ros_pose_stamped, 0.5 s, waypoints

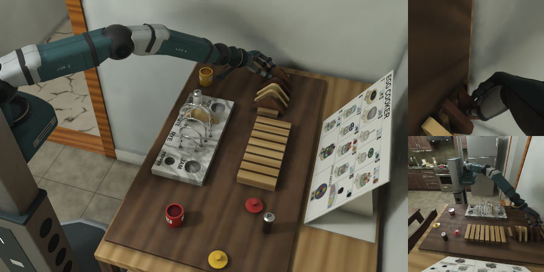R 639 -639 66, 2 -82 -57, 100 2 1, 9, tips 15 34 125, 21 57 125, 4 59 125. Base. Camera -603 -803 1066, 64 22 -73, 32 -95 0
pose: {position: {x: 0.6387, y: -0.6388, z: 0.0664}, orientation: {x: 0.623, y: 0.630, z: -0.321, w: 0.334}}
gripper: {position: 0.0094}
thumb: {thumb_x: 0.0145, thumb_y: 0.0336, thumb_z: 0.1245}
index: {index_x: 0.0214, index_y: 0.0573, index_z: 0.1254}
middle: {middle_x: 0.0038, middle_y: 0.0586, middle_z: 0.1252}
base: {forward: 0.0000, left: 0.0000, turn_left: 0.000}

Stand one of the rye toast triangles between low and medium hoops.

pose: {position: {x: 0.6118, y: -0.6109, z: 0.1426}, orientation: {x: 0.623, y: 0.631, z: -0.320, w: 0.334}}
gripper: {position: 0.0000}
thumb: {thumb_x: 0.0154, thumb_y: 0.0391, thumb_z: 0.1228}
index: {index_x: 0.0211, index_y: 0.0537, index_z: 0.1242}
middle: {middle_x: 0.0039, middle_y: 0.0578, middle_z: 0.1247}
base: {forward: -0.0002, left: 0.0000, turn_left: 0.000}
